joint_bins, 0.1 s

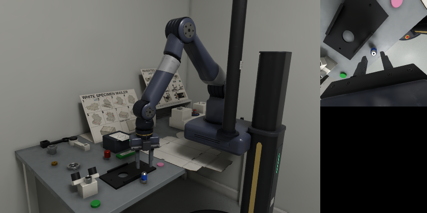R joints -79 55 91 0 34 110, 148 438 842, 0 0 -100, -51 -86 0, 40. Torso joints 571. Base. Camera -442 996 1265, 66 -72 -22, -74 -68 2

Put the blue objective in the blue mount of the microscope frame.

128 134 127 128 124 128 94 128 128 128 128
